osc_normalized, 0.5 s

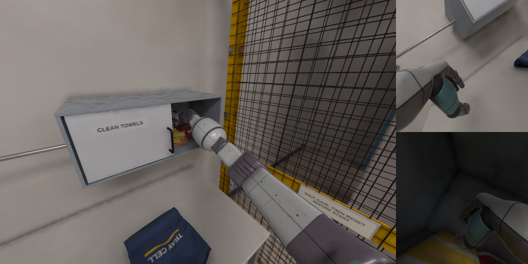R 1073 -88 495, 56 43 -71, 64 33 70, 42, tips 21 27 153, 30 89 155, 6 90 154. L 394 462 194, 47 3 -88, -88 -5 -47, 47, tips 22 -24 153, 30 -91 155, 6 -92 155. Base. Head -18 22. Camera 127 -29 799, 88 -29 -37, -31 -95 0

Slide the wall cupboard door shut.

[-0.148, -0.107, 0.204, 0.094, -0.232, -0.058, 0.29, 0.000, 0.000, 0.000, 0.000, 0.000, 0.000, 0.000, 0.000, 0.000, 0.000, 0.000, 0.000, 0.000, 0.000, 0.000, 0.22, 0.000, 0.000, 0.000, 0.000, 0.000, 0.000, 0.000, 0.000, 0.000, 0.000, 0.000, 0.000, 0.000, 0.000]
